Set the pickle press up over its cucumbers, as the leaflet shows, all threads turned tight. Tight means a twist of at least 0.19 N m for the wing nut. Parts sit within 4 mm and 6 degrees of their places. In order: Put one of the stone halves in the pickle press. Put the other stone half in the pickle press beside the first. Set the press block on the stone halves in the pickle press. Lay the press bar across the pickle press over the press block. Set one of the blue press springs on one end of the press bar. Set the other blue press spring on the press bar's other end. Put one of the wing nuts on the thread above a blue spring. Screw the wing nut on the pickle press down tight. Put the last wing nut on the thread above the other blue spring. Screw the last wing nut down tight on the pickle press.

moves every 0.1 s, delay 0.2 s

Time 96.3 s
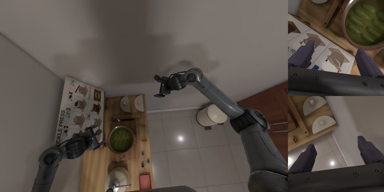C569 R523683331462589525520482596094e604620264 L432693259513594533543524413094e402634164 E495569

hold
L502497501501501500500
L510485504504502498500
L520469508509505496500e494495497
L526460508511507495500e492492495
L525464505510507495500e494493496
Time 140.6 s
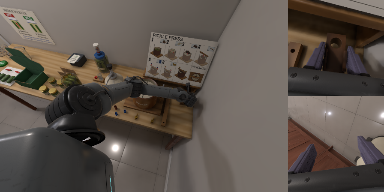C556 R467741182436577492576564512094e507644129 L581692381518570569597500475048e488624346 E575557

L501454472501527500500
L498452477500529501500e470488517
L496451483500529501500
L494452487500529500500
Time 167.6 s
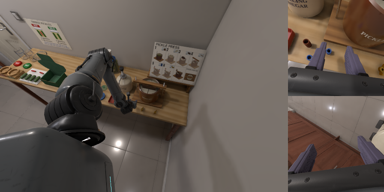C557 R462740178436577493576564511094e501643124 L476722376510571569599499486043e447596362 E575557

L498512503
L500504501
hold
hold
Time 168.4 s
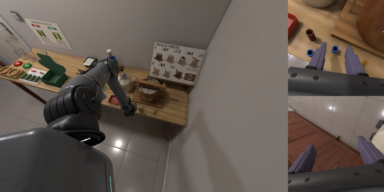C557 R462740178436577493576564511094e501643124 L474733378501571570600500499043e450608358 E575557

L500519509
L501515507501500500460
L500509504501500500460
L500504501500500500460
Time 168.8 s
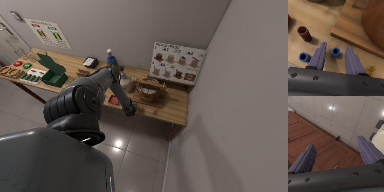C557 R462740178436577493576564511094e501643124 L474742382501571571600500499043e453615354 E575557

hold
hold
L500500500500500500472
hold
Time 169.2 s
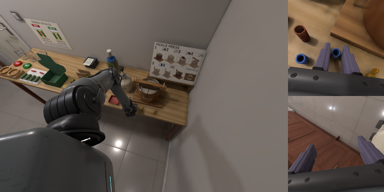C557 R462740178436577493576564511094e501643124 L474744382501570571600500499020e454617352 E575557

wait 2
L499489499
L499477498
L499466502
L500458503
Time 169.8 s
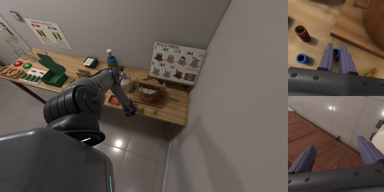C557 R462740178436577493576564511094e501643124 L474742382501570571600500499017e453616353 E575557

L500451506
L501449509
L503449511
L505449512
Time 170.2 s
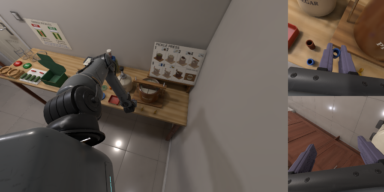C557 R462740178436577493576564511094e501643124 L474724383501571571600500499017e447600361 E575557

L506450515
L507450517
L508452520
L509454523
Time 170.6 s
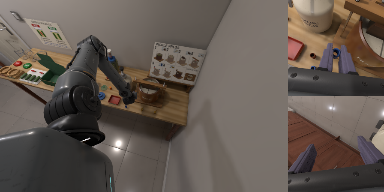C557 R462740178436577493576564511094e501643124 L476701388501570571600500499017e439581365 E575557

L510459529
L510465535
L509479540e492491496
L507493540
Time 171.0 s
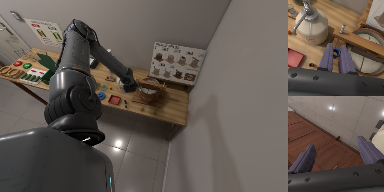C557 R462740178436577493576564511094e501643124 L479681399501570571600500499017e433567364 E575557

L504505530
L501510518
L500508507
hold
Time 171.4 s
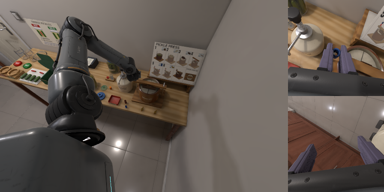C557 R462740178436577493576564511094e501643123 L483676415501571571600500499017e432566364 E575557

hold
L500500500
hold
L500502500
L501505500
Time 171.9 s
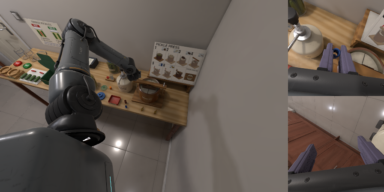C557 R462740178436577493576564511094e501643124 L482678417501570571600500499017e433567364 E575557

L501506500
L500506500
L500505500
L500505500
